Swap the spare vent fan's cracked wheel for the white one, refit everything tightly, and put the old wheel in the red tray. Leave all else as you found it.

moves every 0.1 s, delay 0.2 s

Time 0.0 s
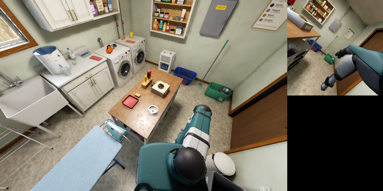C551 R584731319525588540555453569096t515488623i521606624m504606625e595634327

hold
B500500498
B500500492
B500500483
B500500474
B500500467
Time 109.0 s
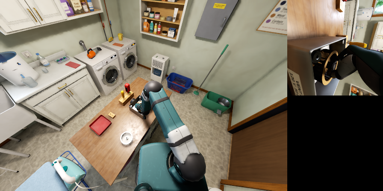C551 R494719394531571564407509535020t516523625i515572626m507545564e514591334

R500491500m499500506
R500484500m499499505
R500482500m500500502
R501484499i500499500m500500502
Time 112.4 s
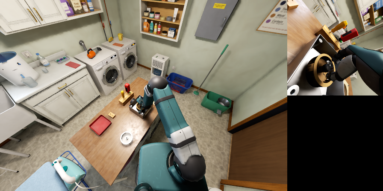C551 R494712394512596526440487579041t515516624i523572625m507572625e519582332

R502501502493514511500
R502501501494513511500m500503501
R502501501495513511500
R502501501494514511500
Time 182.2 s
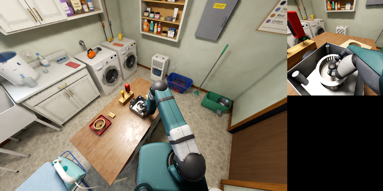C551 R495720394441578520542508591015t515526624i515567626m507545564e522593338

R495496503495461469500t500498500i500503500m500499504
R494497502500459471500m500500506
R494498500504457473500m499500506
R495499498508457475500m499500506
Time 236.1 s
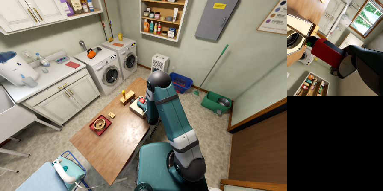C551 R501667379522515597403494523000t515539618i524548610m505539598e517568324

hold
hold
hold
hold
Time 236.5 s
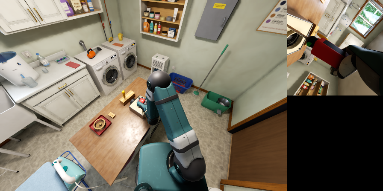C551 R501667379522515597403494523000t514539618i524548610m505539598e517568324

R500499499
R500497499
R500496499
R500496498
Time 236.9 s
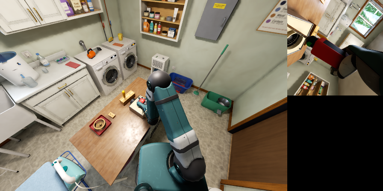C551 R501666379521515597403494523000t514539618i524548610m505539598e518567323

R500497498
hold
hold
R501500500
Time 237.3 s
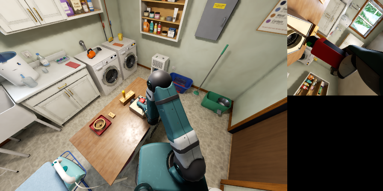C551 R501665378521515597403494522000t514539618i524548610m505539598e518566323

R502501500499500501500
R501502500
R500503500
R500503500
R501503500
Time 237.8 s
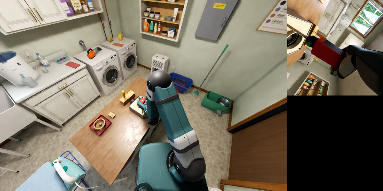C551 R501666378522515596403494523000t514539618i524548610m505539598e518567323

hold
hold
hold
hold
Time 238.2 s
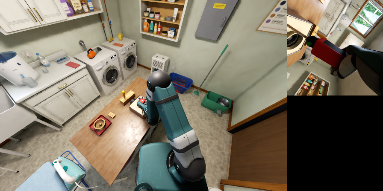C551 R501667379522516596403493523000t514539618i524548610m505539598e517568324

hold
hold
R500503499
R499504499
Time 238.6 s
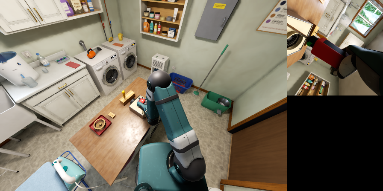C551 R501667379522516596403493523000t515539618i524548610m505539598e518568324

R500506499
R500507499
R501508499
hold
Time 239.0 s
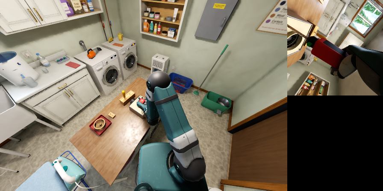C551 R500667379521516596403492523000t514539618i524548610m505539598e517568324

hold
hold
hold
R501507500
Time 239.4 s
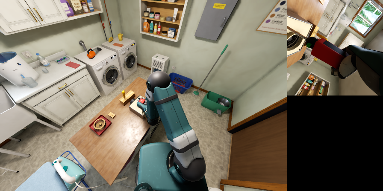C551 R500667379521516596403492523000t513539618i523548610m505539598e517568324

hold
hold
R500507499
hold
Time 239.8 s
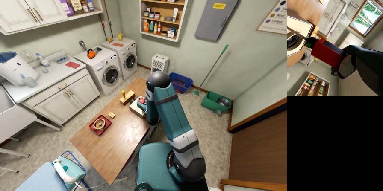C551 R500668379521517596403492523000t513539618i523548610m505539597e517568324

hold
R501507499
R501507499
hold
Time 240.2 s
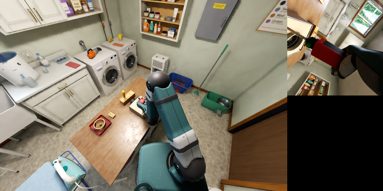C551 R500668379521517596403492523000t513539618i523548610m505539597e517569324

R501508500
hold
hold
hold
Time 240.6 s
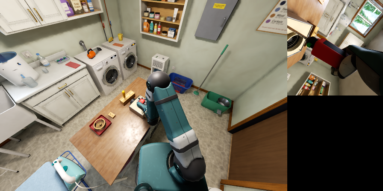C551 R500669379521518596403492523000t513539618i524548611m505539597e517569325

hold
hold
hold
R501505501
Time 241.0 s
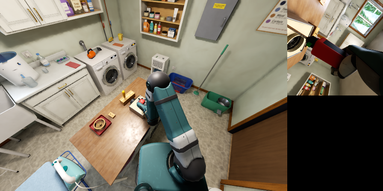C551 R500669379521517596403493523000t513539618i524548610m505539597e517569325

hold
hold
hold
hold
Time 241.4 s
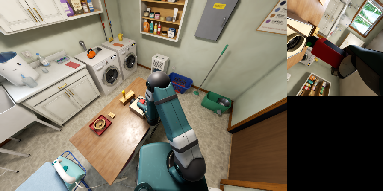C551 R500669379521517596403492523000t513539618i524548610m505539597e517569325

hold
hold
hold
hold
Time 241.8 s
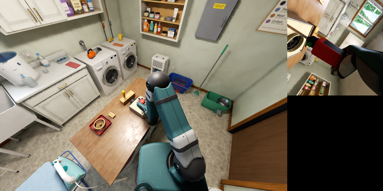C551 R501669379521517596403492523000t513539618i524548610m505539597e517569325

hold
hold
hold
hold
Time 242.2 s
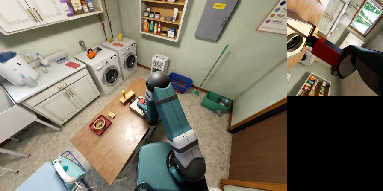C551 R501669379521517596403492523000t514539618i524548611m505539597e517569325

hold
hold
hold
hold
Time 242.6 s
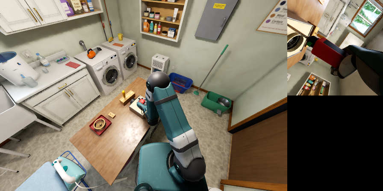C551 R501669379521517596403492523000t514539618i524548611m505539597e517569325

hold
hold
hold
hold
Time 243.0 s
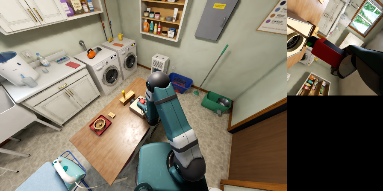C551 R501669379521517596403492523000t514539618i524548611m505539597e517570325

hold
hold
hold
hold
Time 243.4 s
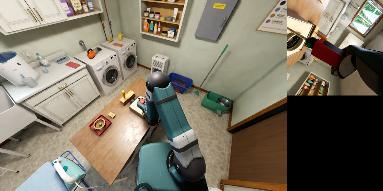C551 R500669379521516596403492523000t513540618i524548611m505539597e517570325

hold
hold
R500503499
R500500499
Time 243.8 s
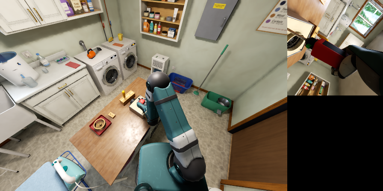C551 R500669379521516596403493523000t512540618i524548611m505539597e517570325

R500498500i495492494
R501496500i494491493
R501493500i494490492
R501492500i493490492
